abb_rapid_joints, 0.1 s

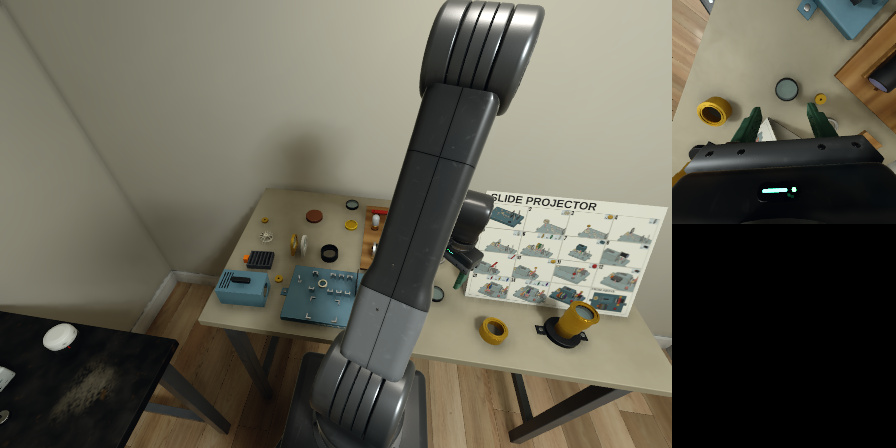R joints 18 40 105 -1 35 29, 422 -190 101, -1 -1 -100, 72 69 -1, 65. Torso joints 526. Base. Camera -88 14 751, 70 12 -70, 17 -99 0
MoveAbsJ [18.2,40.0,105.0,-1.2,35.3,28.8], vmax, fine, tool0;
g_MoveTo 65.1;
Set_torso [526.3];
Set_base [0.0,0.0,0.0];

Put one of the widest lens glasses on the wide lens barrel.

MoveAbsJ [17.4,43.6,105.6,-0.7,31.1,21.5], vmax, fine, tool0;
Set_base [0.1,-0.1,0.0];
